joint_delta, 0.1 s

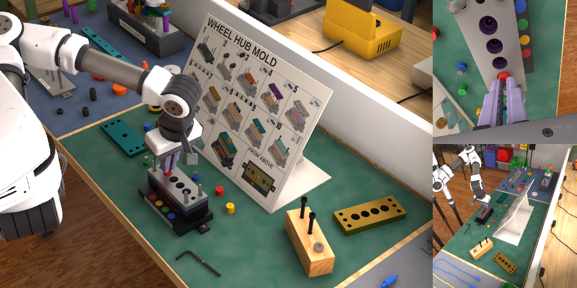R joints -75 107 90 134 86 92 32, 580 106 977, 0 27 -96, -100 1 1, 7. Torso joints 672. Base. Camera 56 -748 1861, 47 61 -64, 79 -61 0

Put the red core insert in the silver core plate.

R501498505500504498499494 B500500500
